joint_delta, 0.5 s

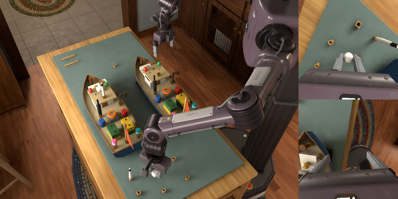R joints 107 29 -123 96 -64 12 12, 500 -147 133, 0 0 -100, -60 -80 0, 110. L joints 94 69 -121 74 -63 8 -16, 456 520 54, 0 0 -100, 92 -38 0, 29. Torso joints 822. Base. Camera 382 1089 1135, 11 -66 -75, -99 -15 -1

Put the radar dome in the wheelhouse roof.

L546478567651402449654492 B500500500
